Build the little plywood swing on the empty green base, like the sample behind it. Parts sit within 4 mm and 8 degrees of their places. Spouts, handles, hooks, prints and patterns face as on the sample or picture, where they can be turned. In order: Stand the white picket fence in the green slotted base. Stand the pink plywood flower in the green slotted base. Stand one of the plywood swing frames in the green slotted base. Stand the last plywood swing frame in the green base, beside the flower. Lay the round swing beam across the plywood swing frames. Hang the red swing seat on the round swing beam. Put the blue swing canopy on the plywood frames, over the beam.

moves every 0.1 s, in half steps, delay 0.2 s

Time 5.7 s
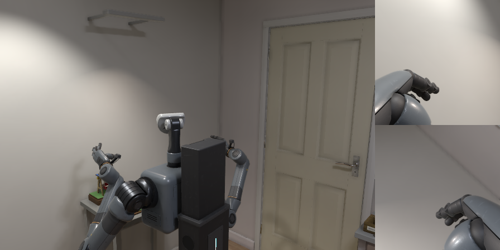C510 R538607704406497534534480592096t517487622i529606624m506607625r482607621e551686618 L397606649518503598588543482096t517513622i529394624m506393625r482393621e405678534

hold
R500494500 L500494500
R500480500e500482500 L500480500e500482500
R500464500e499464499 L500464500e501464499
R501454499e500456500 L501454499e500454500
R501450499e506454503 L501450499e494454503
R500452500e506456503 L500450500e496454504
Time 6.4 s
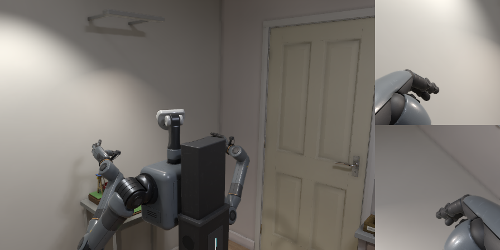C510 R538600704406497534534480592096t517487622i529606624m506607625r482607621e552679618 L397599649518503598588544482096t517513622i529394624m506393625r482393621e404671535

R499462501e499460499 L499462501e501460499
R500474500e489466494 L500476500e508468491
Le507486493
hold
L499500501
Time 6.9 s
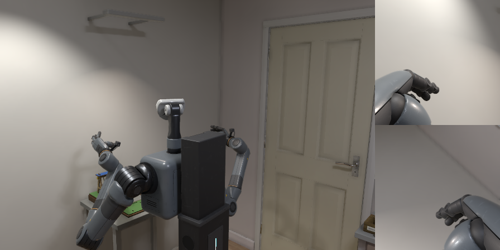C510 R538591704406497534534480592096t517487622i529606624m506607625r482607621e551670618 L397590649518503598588544482096t517513622i529394624m506393625r482393621e404662534

hold
hold
L499500499
L489508500494496500500
L466528503482490499500
L441550501466486500500e472478480
